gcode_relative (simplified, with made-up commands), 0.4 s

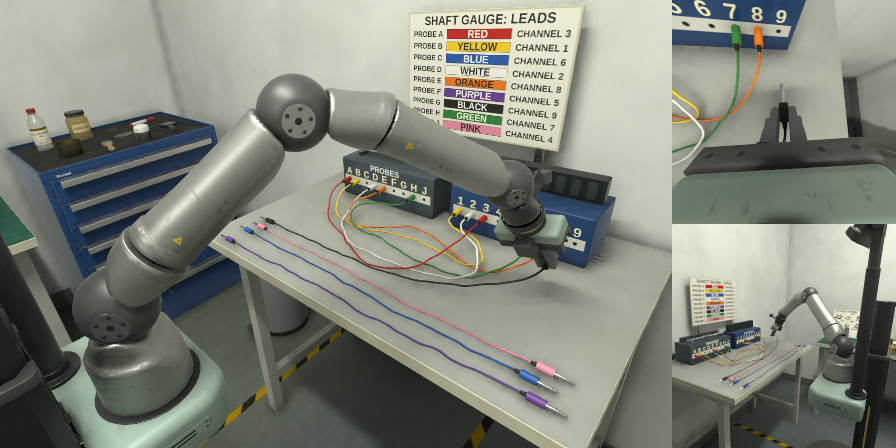R 671 -387 84, 50 -21 -84, 0 -97 24, 12. Base. Camera -68 -597 557, 60 64 -47, 70 -71 -7

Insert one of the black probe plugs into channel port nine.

G91 G1 X8.2 Y-0.3 Z-0.1 A0.0 B0.0 C0.0 S0.5
